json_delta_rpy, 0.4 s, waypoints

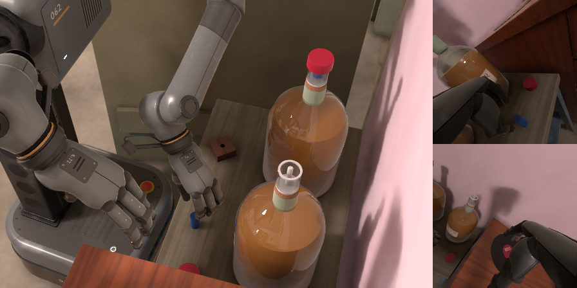R 431 -427 456, 0 0 -100, 100 0 0, 96, tips 17 -13 122, 29 106 124, 6 107 125, -18 107 121. L 448 -180 93, 6 -3 -100, -87 49 -7, 35, tips 17 -21 124, 26 -72 124, 6 -73 125, -15 -73 121. Camera 724 -774 1182, -21 56 -80, 93 36 0

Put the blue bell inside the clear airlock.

{"right": {"position": {"x": -0.1, "y": 0.2, "z": 0.1}}, "left": {"position": {"x": -2.5, "y": 2.9, "z": -32.5}, "thumb": {"thumb_x": -0.4, "thumb_y": 0.3, "thumb_z": -0.6}, "index": {"index_x": 0.0, "index_y": -0.9, "index_z": -0.1}, "middle": {"middle_x": 0.0, "middle_y": -0.4, "middle_z": -0.8}, "ring": {"ring_x": -0.4, "ring_y": 0.2, "ring_z": 0.0}}}
